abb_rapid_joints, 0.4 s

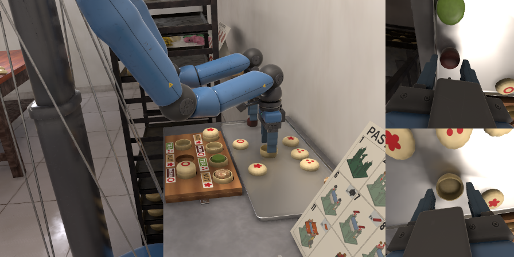R joints -28 22 75 0 -97 29, 512 19 46, 0 0 -100, -1 -100 0, 62. L joints 7 13 88 0 -102 -12, 516 271 49, 0 0 -100, -9 -100 0, 47. Torso joints 745. Base. Camera 242 -934 544, 3 91 -40, 100 -6 -7
T_ROB_R: MoveAbsJ [-28.5,22.4,74.6,0.0,-97.0,28.8], vmax, fine, tool0;
T_ROB_R: g_MoveTo 62.4;
T_ROB_L: MoveAbsJ [7.1,13.5,88.1,-0.1,-101.6,-12.1], vmax, fine, tool0;
T_ROB_L: g_MoveTo 46.7;
Set_torso [744.8];
Set_base [0.0,0.0,0.0];

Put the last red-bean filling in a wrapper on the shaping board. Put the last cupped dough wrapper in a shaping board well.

T_ROB_R: MoveAbsJ [-28.4,22.4,72.0,0.0,-94.4,28.7], vmax, fine, tool0;
T_ROB_R: g_MoveTo 59.3;
T_ROB_L: MoveAbsJ [7.1,13.3,86.4,-0.1,-99.6,-12.0], vmax, fine, tool0;
T_ROB_L: g_MoveTo 43.7;
